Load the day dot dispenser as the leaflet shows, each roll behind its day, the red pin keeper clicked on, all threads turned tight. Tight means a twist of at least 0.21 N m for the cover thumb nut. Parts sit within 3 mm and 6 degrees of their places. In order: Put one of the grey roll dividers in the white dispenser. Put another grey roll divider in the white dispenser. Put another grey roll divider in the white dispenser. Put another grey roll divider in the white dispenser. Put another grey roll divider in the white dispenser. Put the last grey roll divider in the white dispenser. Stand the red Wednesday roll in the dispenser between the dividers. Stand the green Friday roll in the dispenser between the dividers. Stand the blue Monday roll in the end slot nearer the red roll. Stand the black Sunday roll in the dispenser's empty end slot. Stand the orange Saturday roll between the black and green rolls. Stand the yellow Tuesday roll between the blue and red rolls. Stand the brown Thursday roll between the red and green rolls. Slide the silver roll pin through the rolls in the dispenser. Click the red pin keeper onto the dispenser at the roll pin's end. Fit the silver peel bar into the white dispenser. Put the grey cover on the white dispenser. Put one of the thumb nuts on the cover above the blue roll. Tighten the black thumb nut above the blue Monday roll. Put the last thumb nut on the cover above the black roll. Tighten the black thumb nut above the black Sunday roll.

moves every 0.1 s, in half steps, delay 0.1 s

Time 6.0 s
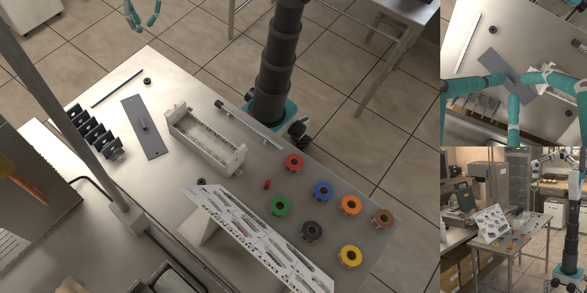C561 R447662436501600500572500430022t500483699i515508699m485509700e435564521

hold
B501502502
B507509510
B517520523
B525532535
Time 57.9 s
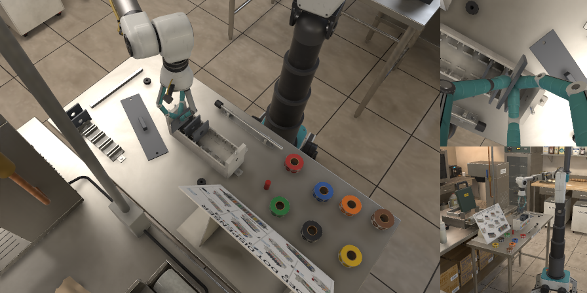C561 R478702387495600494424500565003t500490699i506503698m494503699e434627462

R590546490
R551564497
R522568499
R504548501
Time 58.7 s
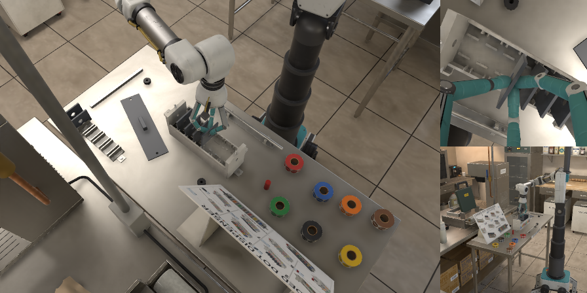C561 R493715385495600494425500566003t500490699i506503698m494503699e438635455

R500500502495498497500
R497502505493496495500
R497506505493496495500
R499508504
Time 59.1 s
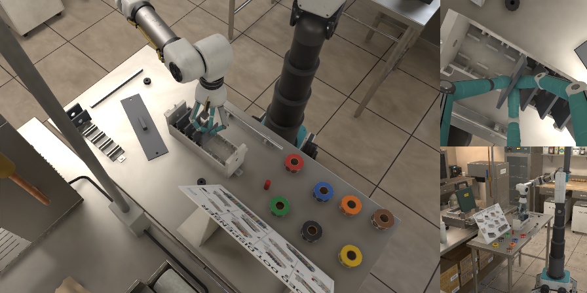C561 R492715385497600491424503565003t500490699i506503698m494503699e437635459

R503508503
R505506503
R504504501502500498500
R502504500505500497500
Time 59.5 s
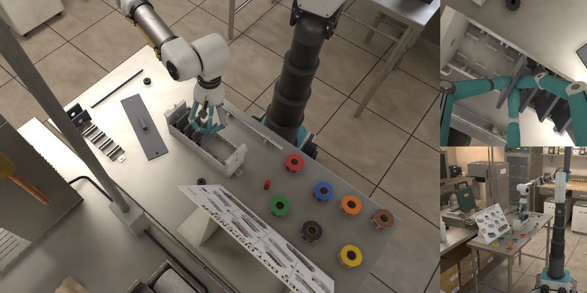C561 R492717385498599490423505564003t500490699i506503698m494503699e437636460

R499504494509500494500t500511496m503493497
R498506492509500494500
R499504494507500494500
hold
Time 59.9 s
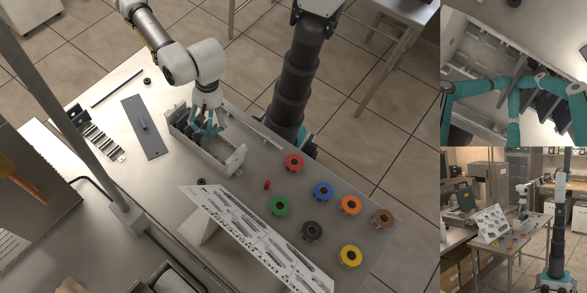C561 R492718385501600495424504564003t500490699i506503698m494503698e438636458

hold
hold
hold
hold
hold
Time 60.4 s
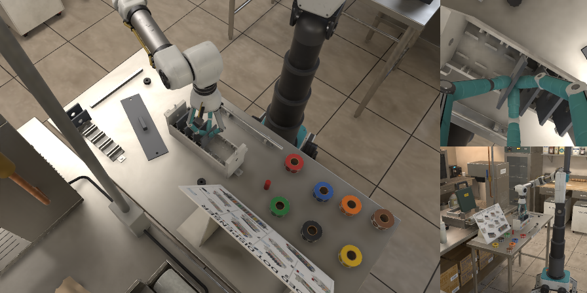C561 R492719385502600495424505564003t500490699i506504698m494503698e438636458

R502500502
hold
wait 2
R502508500
R502516500502500500500
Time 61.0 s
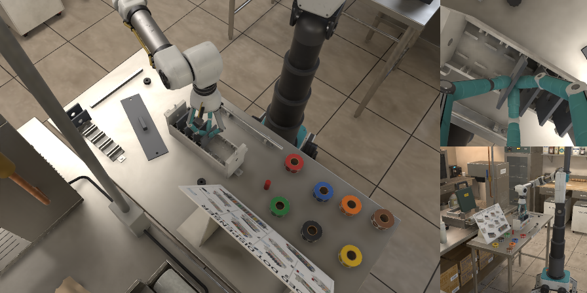C561 R492719384502600495424505564003t500490699i506504698m494503698e438636458

R502516500
hold
R502502502
hold
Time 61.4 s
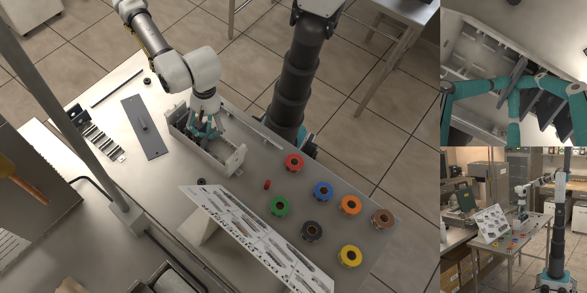C561 R491722384503600496424504564003t500490699i506504698m494503698e438637458

hold
Rt500508497i499495499m502495499
Rt500503499i500498500m501498500
Rt500499500i501500500m499500500
Rt500499500i501501500m499501500
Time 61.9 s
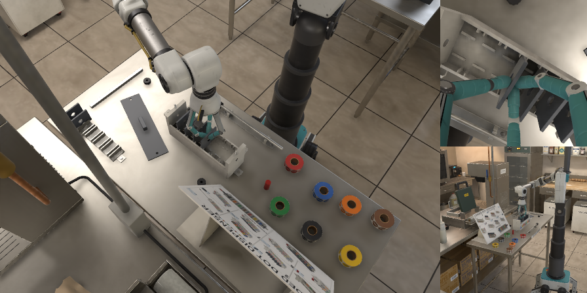C561 R491722384503600496424504564004t500489699i506504699m494504699e438637458

Rt500498500i502501500m498501500
Rt500498500i503501500m497501500
Rt500495500i506503500m494503500
Ri506503500m494503500
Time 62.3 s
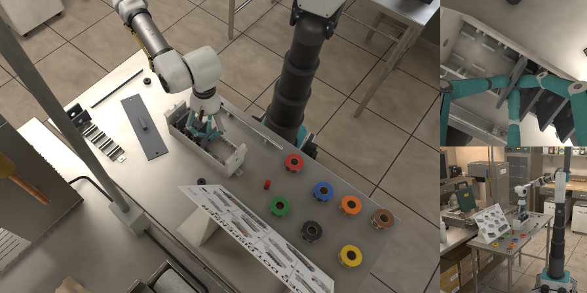C561 R491722384502600496424504564012t500486699i510506698m490506699e438637458

Ri505503501
Rm497501501
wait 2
R502492502
R498470502
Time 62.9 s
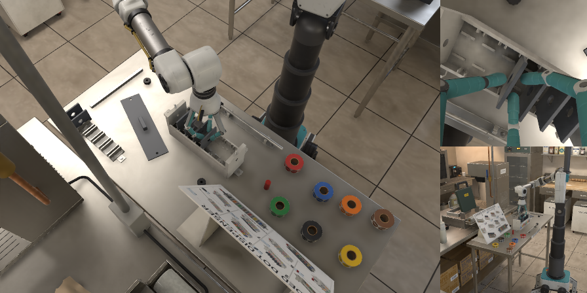C561 R491722384503600496424504564021t500483699i514509699m485508700e438637458

R490448502
R461448509
R429462514
R392480522
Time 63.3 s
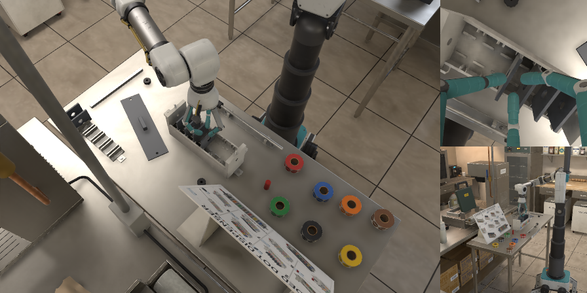C561 R487715385502600496424504564021t500483699i514509699m485508700e436633462

R371490527
R359496528502500502500e481460580
R357498528
R357496528
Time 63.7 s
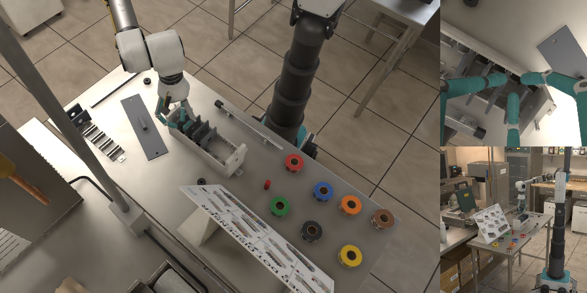C561 R465713390502600497424504564021t500483699i514509699m485508700e432626476

R357496528501500504500
R357496528
R357496528
R357496528500500502500
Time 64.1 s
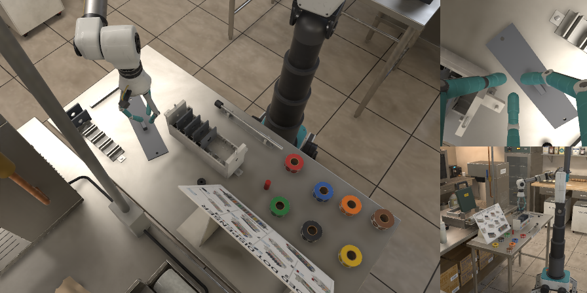C561 R439713395501600498424503564021t500483699i514509699m485508700e432622485

R357496528
R357496528503500503500
R357496528
R357496528
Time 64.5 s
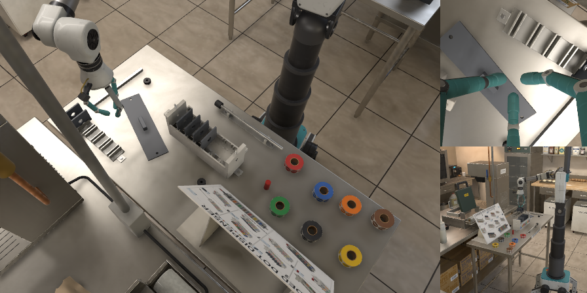C561 R413713401501600499423502564021t500483699i514509699m485508700e432621487

R361502527
R383522524
R410544518501500504500
R445560512
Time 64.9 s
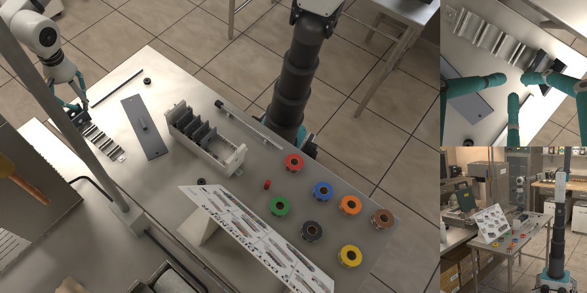C561 R389715405501600499423501564021t500483699i514509699m485508700e432623482

R475560506
R495542503
hold
hold
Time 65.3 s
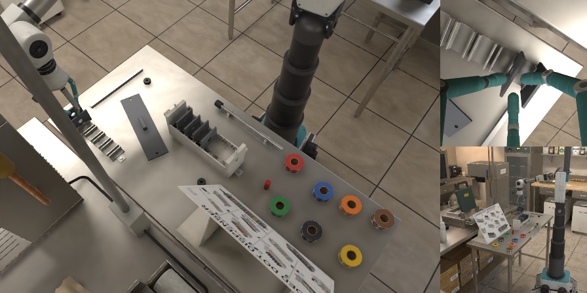C561 R384725407500600500423500564021t500483699i514509699m485508700e432627479

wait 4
R504496501
hold
hold
R505510503
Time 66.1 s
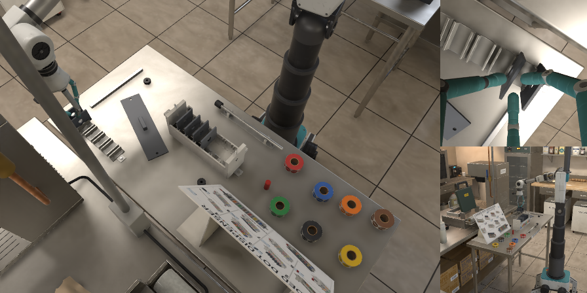C561 R384725406499600500423500564021t500483699i514509699m485508700e432627479

R505526505
R505536505
R505534503
R504522501
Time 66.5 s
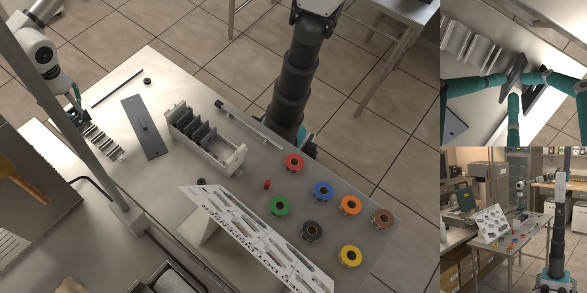C561 R384731407499600500423500564021t500483699i514509699m485508700e433629478

hold
hold
hold
Rt500503500i498499500m503499500
Rt500505500i496497500m505498500
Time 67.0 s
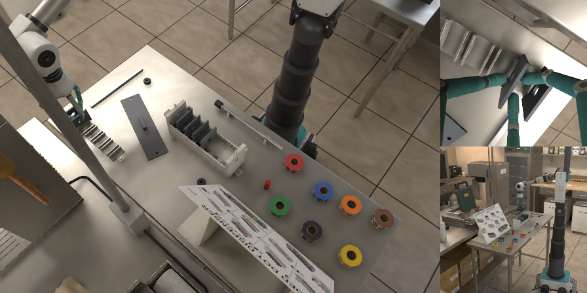C561 R384732407499600500423500564020t500484699i514508699m485508700e433630477

Rt500505500m505498500
Rt500505500i496497500m504497500
Rt500505500i496498500m504497500
Rt500505500i496498500m504497500
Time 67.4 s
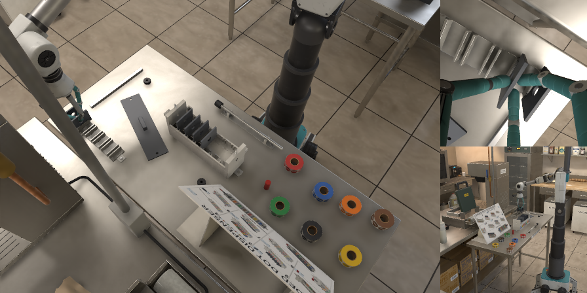C561 R384732407499600500423500564009t500490700i509505700m491505700e433630477

Rt500499500i495497500m501500500
Rm500500499
Ri495496499
Rt500507498i497497498m505496498
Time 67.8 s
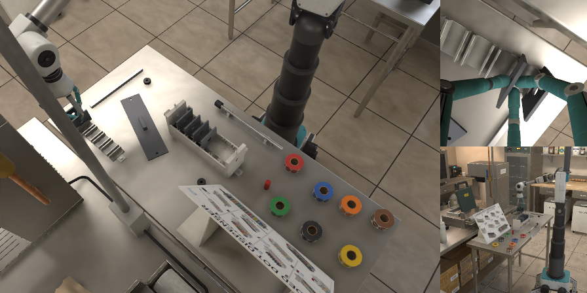C561 R384732407499600500423500564006t500488700i505504700m492505699e433630477

Rt500511497i492494496m511493497
Rt500511496i491494495m511493496
Ri490493495
Rt500509497m508494496
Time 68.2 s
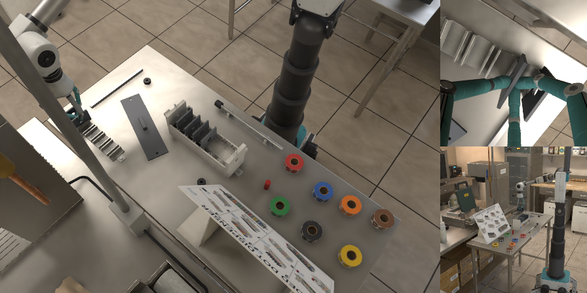C561 R384732407499600500423500564002t500491699i504504699m495504699e433630477

Ri492493496
hold
hold
R502464502
R504430501
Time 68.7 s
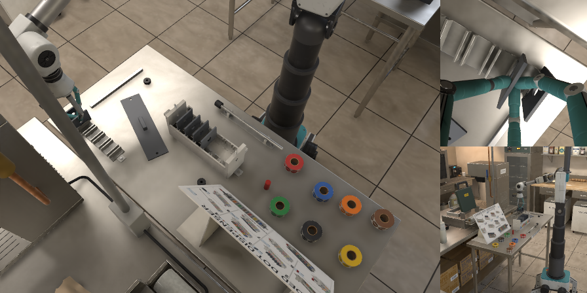C561 R384732407499600500423500564002t500490699i505504699m495504699e433629478

R506388501
R516368500
R545368492e491448533
R577386485498502498500e493456534
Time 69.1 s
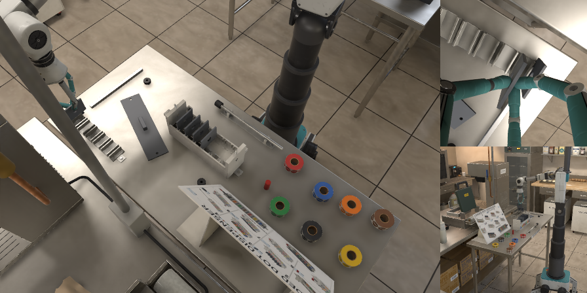C561 R387711406499600499423500564002t500490699i505504699m495504699e431621484

R612424477e496470530
R634458474498500500500
R647482469
R649492468498500500500
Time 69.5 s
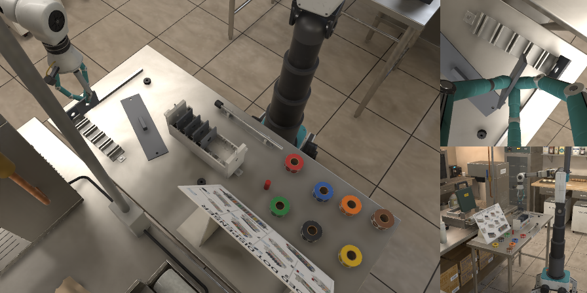C561 R407701401498600498424500565002t500490699i505504699m495504699e431617489

R651496468498500500500
R651498468498500500500
R651498468
R649498468498500500500
